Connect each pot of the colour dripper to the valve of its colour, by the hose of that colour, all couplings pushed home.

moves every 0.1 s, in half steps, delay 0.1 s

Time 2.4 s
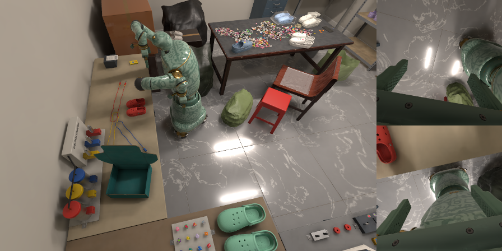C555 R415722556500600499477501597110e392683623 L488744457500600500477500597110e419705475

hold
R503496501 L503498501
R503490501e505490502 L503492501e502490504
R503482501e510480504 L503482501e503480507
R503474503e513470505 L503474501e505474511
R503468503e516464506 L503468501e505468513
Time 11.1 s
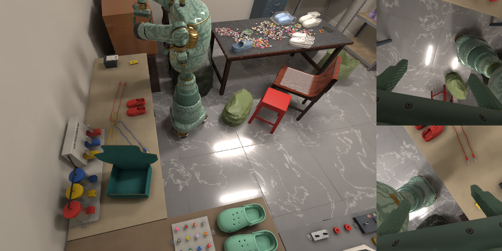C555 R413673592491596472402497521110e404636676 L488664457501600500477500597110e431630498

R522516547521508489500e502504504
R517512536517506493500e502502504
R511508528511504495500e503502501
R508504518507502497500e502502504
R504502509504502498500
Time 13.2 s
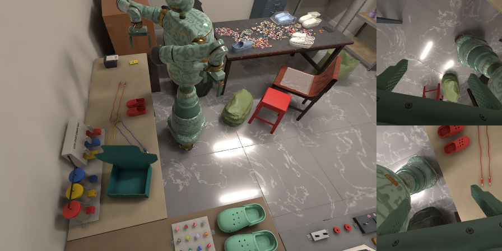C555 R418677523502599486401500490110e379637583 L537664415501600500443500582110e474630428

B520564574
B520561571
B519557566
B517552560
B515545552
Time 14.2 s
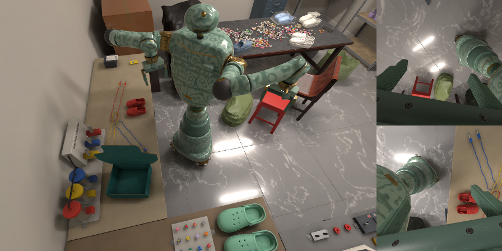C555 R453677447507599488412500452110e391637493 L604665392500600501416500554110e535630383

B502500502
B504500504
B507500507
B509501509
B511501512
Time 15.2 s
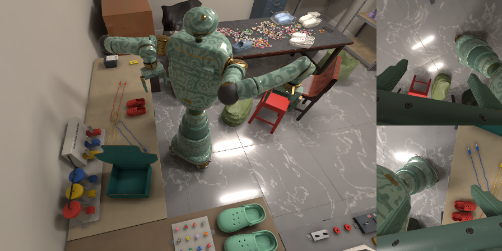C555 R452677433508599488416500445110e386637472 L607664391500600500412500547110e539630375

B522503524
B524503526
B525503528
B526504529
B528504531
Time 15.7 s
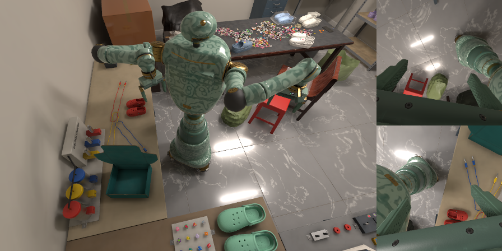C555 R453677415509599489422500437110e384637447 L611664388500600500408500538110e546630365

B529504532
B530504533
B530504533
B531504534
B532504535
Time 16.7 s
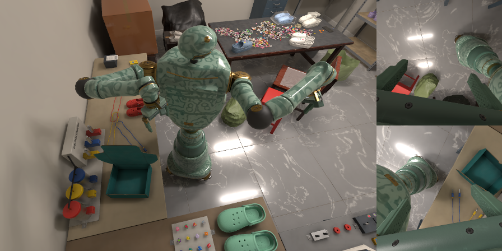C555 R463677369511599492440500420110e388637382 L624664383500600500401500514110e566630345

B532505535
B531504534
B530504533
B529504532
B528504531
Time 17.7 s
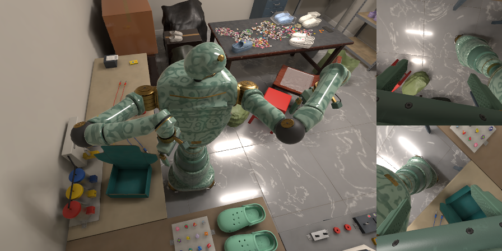C555 R483677330513599495461500408110e407637326 L636664382500600501401500490110e588630331

B520502522
B518502520
B516502518
B514502515
B512502513
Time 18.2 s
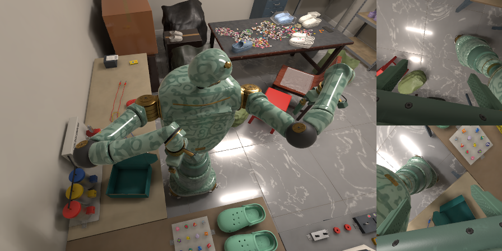C555 R491677319513599496468500405110e415637310 L639664382500600501402500482110e596630328

B510501511
B507501508
B505500506
B503500503
hold
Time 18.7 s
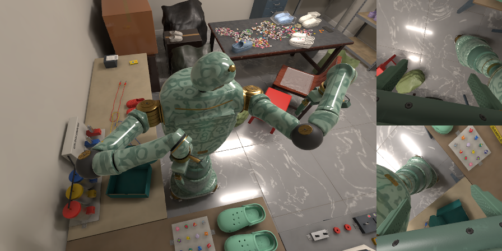C555 R495677314514599496471500404110e419637304 L641664382500600501402500479110e599630327

hold
hold
R490512496500490500493
R476526488500476500481
R456550477500458500500
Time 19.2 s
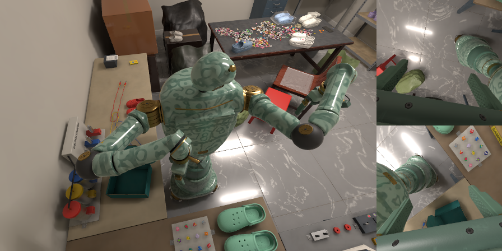C555 R493679313514599497479500402091e416641304 L641664382500600501402500479110e599630327

R438570470502444499487
R425584470502438499500
R419592477500436500488
R418596486499438498500
R417598493499440498488
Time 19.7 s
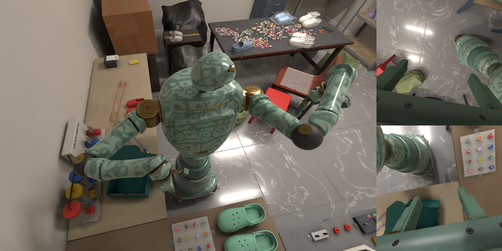C555 R473702306514599505534500406066e397664318 L641664382500600501402500479110e599630327

R417600504500440500500
R419600514500438500491
R421600524498438501500
R424598531497440499500
R427598543499440498500
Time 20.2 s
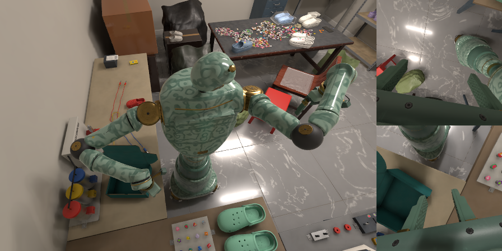C555 R452729310509599511579500439045e384669338 L641664382500600501402500479110e599630327

R433594552500440500500
R441584568500440500500
R451572581500440500500
R465560582499448498500
R476550573499458498500
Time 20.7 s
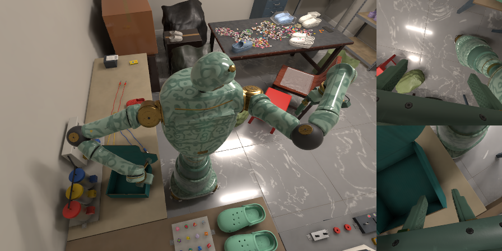C555 R438751329502599514599500488045e379664349 L641664382500600501402500479110e599630327

R488538548500474500500
R495526524498488501500
R499514509
R501504502500500500500
hold
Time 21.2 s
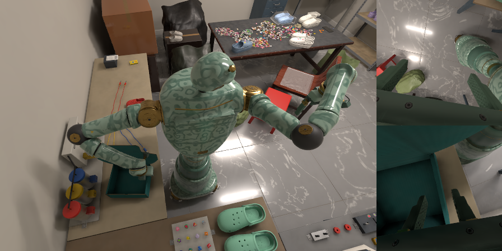C555 R436758336500599514600500501045e379665350 L641664382500600501402500479110e599630327

hold
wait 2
R502516499
R501534497
R502550499501500502500
R502558499
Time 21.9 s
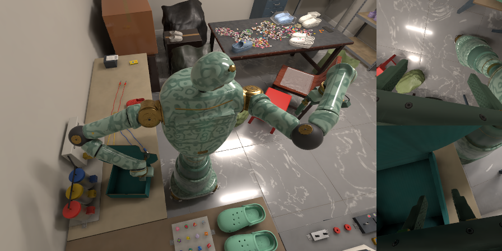C555 R436763335500599514600500500045e380671348 L641664382500600501402500479110e599630327

R500550500
R500536500
R500518500
hold
hold
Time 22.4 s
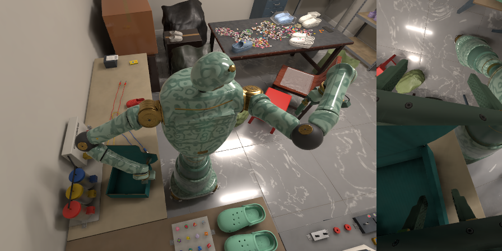C555 R436773335500599514600500500045e382677347 L641664382500600501402500479110e599630327

R500498500500500500497
hold
R500500500500500500497
hold
R500498500500500500497
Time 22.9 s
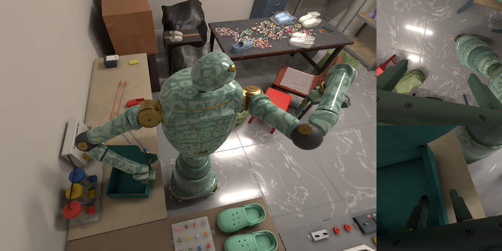C555 R436773335500599514600500500040e382677347 L641664382500600501402500479110e599630327

hold
R498500501500500500497
hold
R501500502500500500497
hold
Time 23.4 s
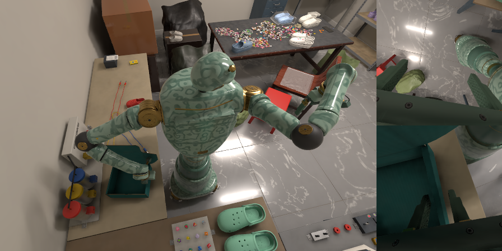C555 R436773335500599514600500500031e382677347 L641664382500600501402500479110e599630327

R500498500500500500497
hold
R500500500500500500497
hold
R500500500500500500497
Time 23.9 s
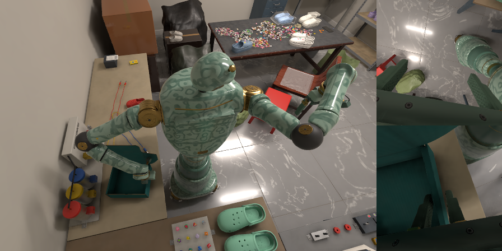C555 R436773335500599515600500501025e382677347 L641664382500600501402500479110e599630327

hold
R500498500500500500497
hold
R501500502500500500497
hold
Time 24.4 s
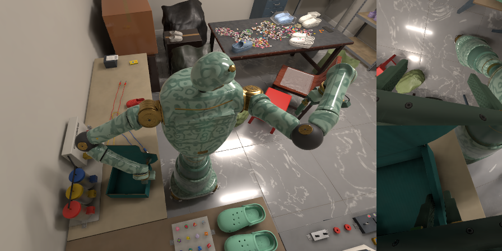C555 R436773335500599515600500501016e382677347 L641664382500600501402500479110e599630327

R500500500500500500497
hold
R500498500498500501497
hold
R498500501500500500497
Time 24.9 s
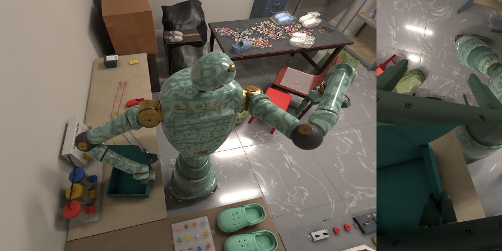C555 R436773335499599514600501500010e382677347 L641664382500600501402500479110e599630327

R498500501
hold
hold
R502498495500504500500
R504498490500508500500
R508498477500514500500
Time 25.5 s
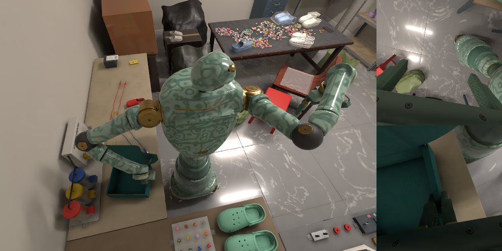C555 R437773334500599514600500497009e382677347 L641664382500600501402500479110e599630327

R510498468500520500500
R513498458498528501500
R514498451498534501500
R512498445501536502500
R509500444501538502500
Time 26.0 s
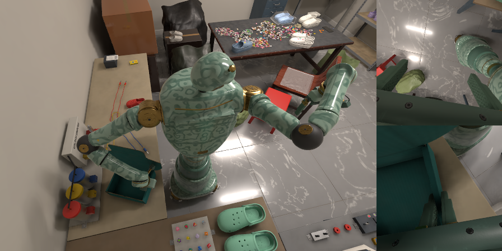C555 R440772322504599514596500471009e384680344 L641664382500600501402500479110e599630327

R508500445498538501500
R506498446498538501500
R504498446500536500500
R500500448501536502500
R498500449499538503500
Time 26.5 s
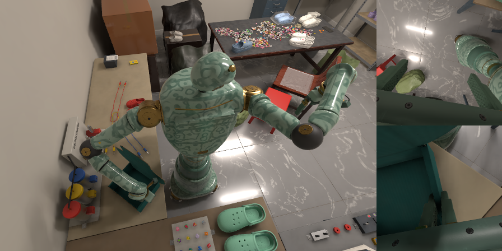C555 R441772307509599512579500439009e387683340 L641664382500600501402500479110e599630327

R495500452498538501500
R493500453498538501500
R492500456501538502500
R491500458501538502500
R489500459499536503500
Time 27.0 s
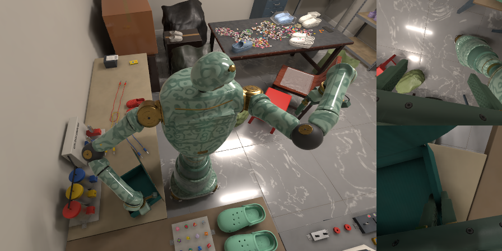C555 R439772295513599508552501415009e389685337 L641664382500600501402500479110e599630327

R488500462499536503500
R487502464499536503500
R488502470498530501500
R491502478498524501500
R494502485499516503500
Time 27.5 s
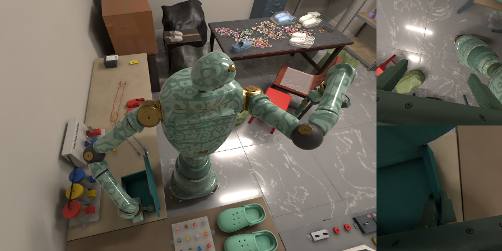C555 R436772286515599504525500403009e390685336 L641664382500600501402500479110e599630327

R496502491499510503500
R496502495
R497502499499502503521
hold
hold
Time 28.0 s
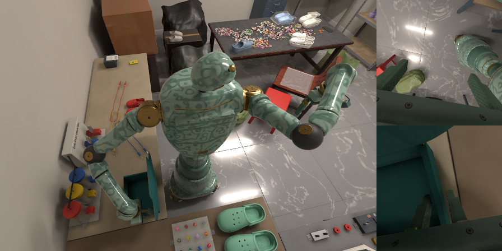C555 R435773285514599503520500402030e391686336 L641664382500600501402500479110e599630327

hold
R500494500500500500505
R500470500
R500444500
R500432500
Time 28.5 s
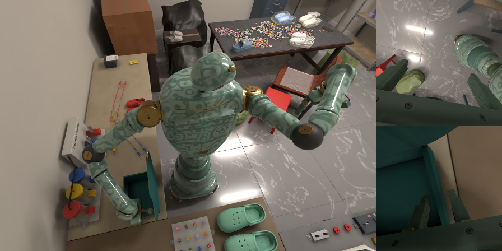C555 R435767285514599502520500402035e389683336 L641664382500600501402500479110e599630327

R499436503
R498460501
R500486500
hold
hold
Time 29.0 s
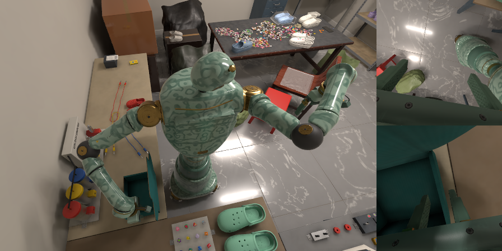C555 R435758285514599503520500402035e387678337 L641664382500600501402500479110e599630327

B500500499
B498499493
B495498480
B491497465
B488496451
B485495441
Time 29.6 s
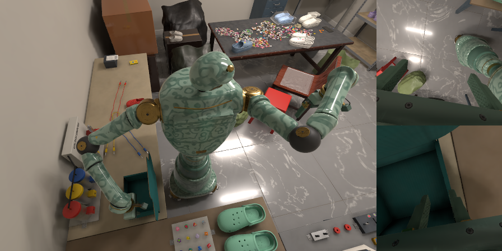C555 R426758293514599502512500401035e380678352 L639664375500600501401500487110e590630322

B483495433
B482495428
B481494426
B482494428
B483495433
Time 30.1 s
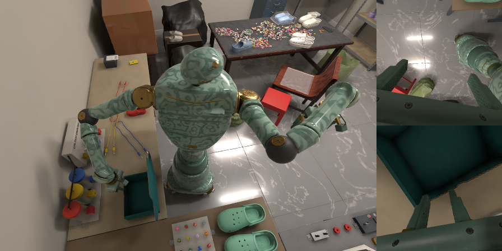C555 R399758327514599498486500401035e370678397 L625664351500600501401500513110e564630312

R500498500 B485495440
B487496450
B490497463
B494498477
B498499490
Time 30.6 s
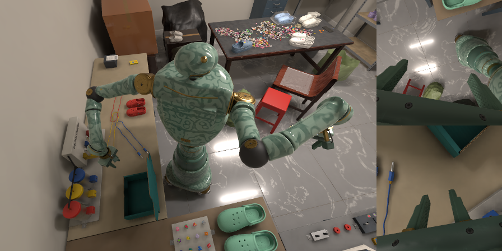C555 R386758356514599495468500405035e370678426 L612664338501600500405500531110e547630310

hold
hold
hold
hold
hold
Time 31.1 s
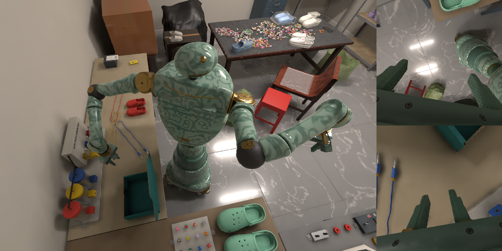C555 R385758357513599495467500406035e370678427 L612664336500600500405500532110e547630310

hold
R499500503500502500500
R495502513500508500500
R485506528500518500500
R471512551500536500500
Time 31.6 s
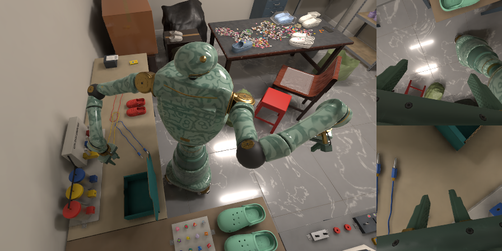C555 R384758359513599495463500407035e369676429 L612664336500600500405500532110e547630310

R459518573500554500500
R449524592501564502500
R444528601501568502500
R442530600500570500500
R445534592500566500500
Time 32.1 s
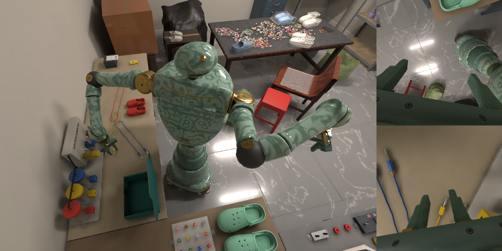C555 R372764381508599489421500439035e369662443 L612664337500600500405500532110e547630310

R458540571503552501500
R469542552503538501500
R484534530500522500500
R493522514500510500500
R499510503
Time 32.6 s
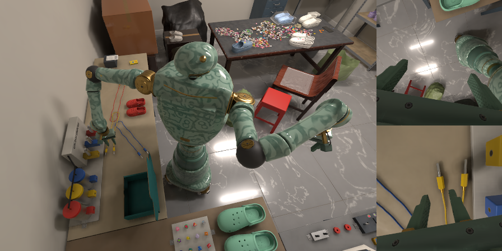C555 R363774396504599487404500472035e369662444 L612664336500600500405500532110e547630310

R500504500
hold
hold
R502514488500502500500
R502532480498504501500
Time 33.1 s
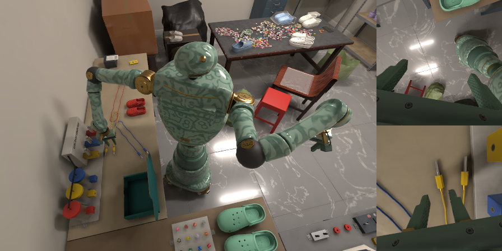C555 R363775396504599487404500473035e369664443 L612664336500600500405500532110e547630310

R502546480
R500548485501502502500
R501536491
R500520496
hold
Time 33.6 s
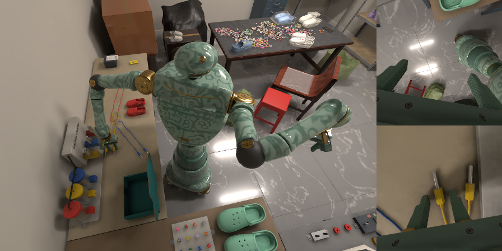C555 R363786391503599487403500475035e370674440 L612664336500600500405500532110e547630310

hold
hold
R501502502499500498465
hold
hold
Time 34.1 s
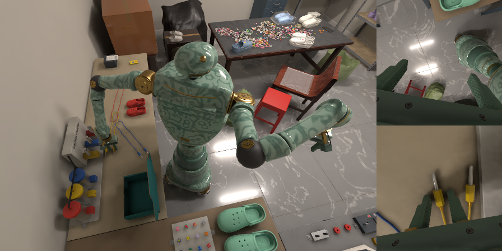C555 R363786391503599486403500475014e370674440 L612664336500600500405500532110e547630310

R503502501500500500500
hold
hold
R506488500
R509472496500504500500
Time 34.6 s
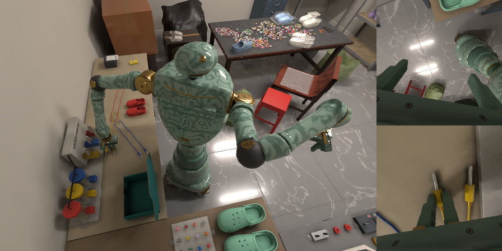C555 R363786391503599486403499475013e370673440 L612664336500600500405500532110e547630310

R511454478500512500500
R512444456500522500500
R509446423500534500500
R507454396500546500500
R508458382500550500500
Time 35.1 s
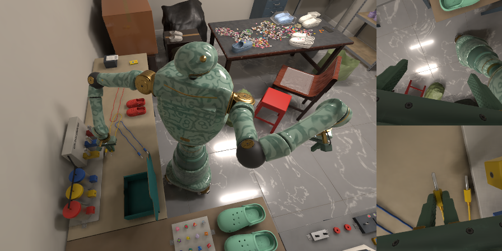C555 R366774379500599486400500496013e369672438 L612664337500600500405500532110e547630310

R508460378501550502500
R509460375501550502500e506546426
R507462376501552502500
R504466375499554503500
R503470376499558503500
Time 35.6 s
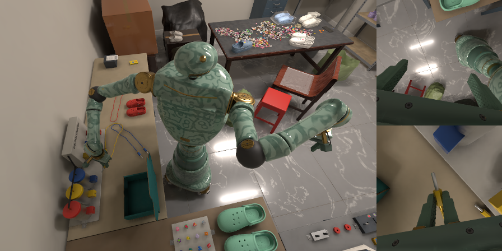C555 R367763346494599488410500543013e372684417 L612664336500600500405500532110e547630310

R505480381499560503500
R511494391499562503500
R523510415499566503500
R532524437499568503500
R535534459499560503500
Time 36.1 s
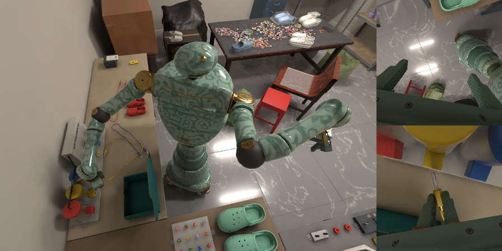C555 R371762318488599493448500586013e383691390 L612664336500600500405500532110e547630310

R531536476499550503500
R521532489498534501500
R512522497500518500500
R504510500500508500500
hold
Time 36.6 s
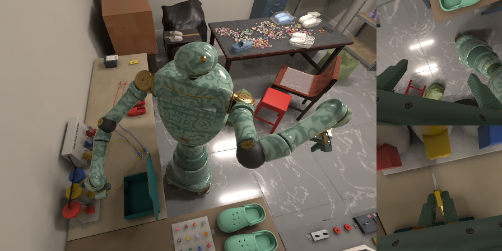C555 R377769313486599498480499598013e390695383 L612664336500600500405500532110e547630310

R501500502
hold
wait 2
R495502504
R490506506
R480510510
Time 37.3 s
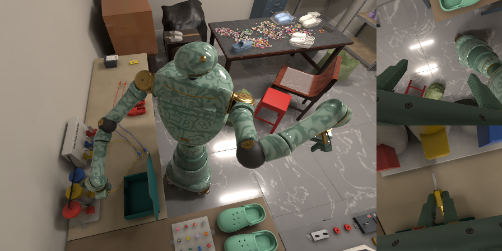C555 R376770313486599498480500598013e389695383 L612664336500600500405500532110e547630310

R475512513
R473510509
R476504504
R485500500
R490500498
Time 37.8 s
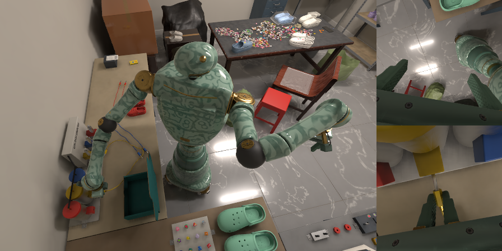C555 R370772315486599498480500598014e389695384 L612664336500600500405500532110e547630310

hold
hold
R498500501
hold
hold
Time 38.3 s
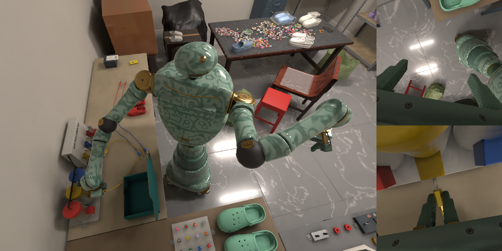C555 R369772315486599497480500598013e389695383 L612664336500600500405500532110e547630310

R491498499
R480496498
R474496495498500501500
R468498496498500505500
R467498494
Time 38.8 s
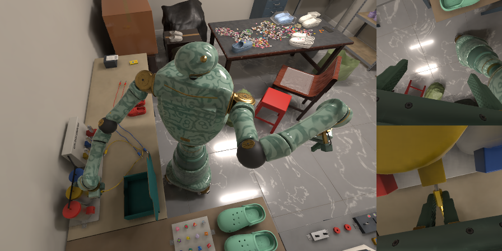C555 R366772314487599497480500598013e390695382 L612664337500600500405500532110e547630310

R465496493
R460496493
R458498493
R463498494
R465498495
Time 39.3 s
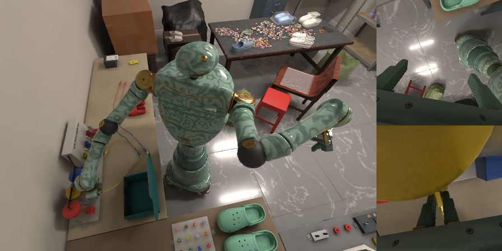C555 R363772314488599498480500598014e392694379 L613664337500600500405500532110e547630310

hold
hold
R481498497
R491498499498500505500
R498498501
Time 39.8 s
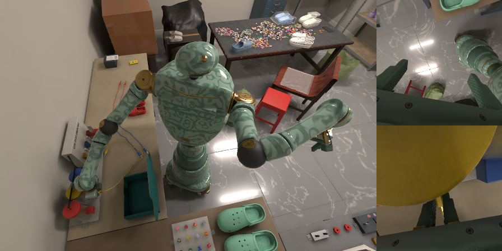C555 R363772314487599498480500598014e391694380 L612664336500600500405500532110e547630310

R503500503499500503500
R505500502
hold
hold
R501500502500500500511
R501500502500500500522
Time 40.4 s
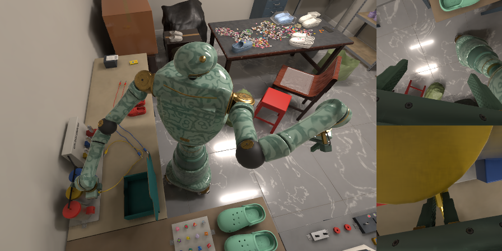C555 R363772314487599497480500598013e391694381 L611664336501600500405500532110e547630310

R500500500
R500498500
R503486503
R509472507
R514458518500496500500e463482535
